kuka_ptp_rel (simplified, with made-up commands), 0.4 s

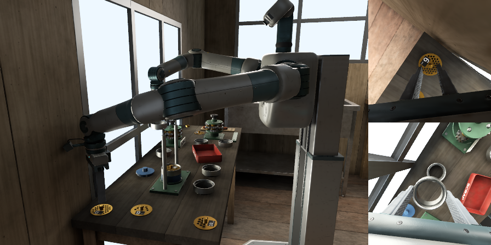R joints 104 31 -109 97 -80 77 -47, 628 -159 991, 0 -1 -100, -94 -33 1, 85. L joints 87 39 -107 66 -85 72 -116, 727 374 857, 0 0 -100, 61 -79 0, 38. Torso joints 731. Base. Camera 324 1200 1323, 12 -97 -23, -99 -12 -1

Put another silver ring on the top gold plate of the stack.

R: PTP_REL {A1 -1.68, A2 -11.75, A3 1.22, A4 -7.74, A5 1.43, A6 -0.33, A7 3.00}
R: GRIP(75.0)
